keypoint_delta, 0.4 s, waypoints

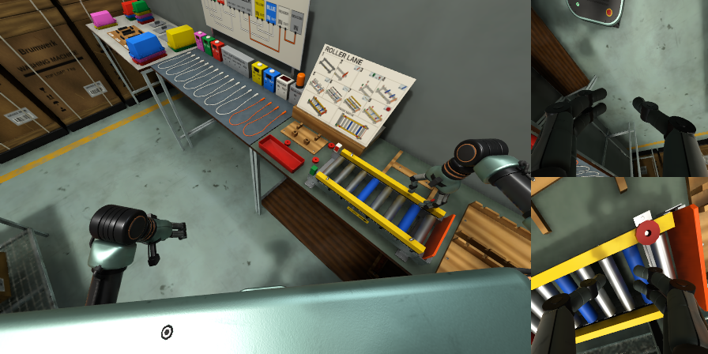R 541 608 325, 0 100 0, 39 0 -92, 38, tips 0 -28 145, 12 27 146, -12 27 146. L -292 601 185, -2 98 20, -97 3 -23, 36, tips 0 27 145, 12 -26 146, -12 -26 147. Base. Camera 731, 0 83 56, 100 0 0

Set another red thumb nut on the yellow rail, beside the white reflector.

R501500499498501505501501497t500499500i500500500m500501500 L500500499506499502497499499t500500500i500499500m500500500 B500500500
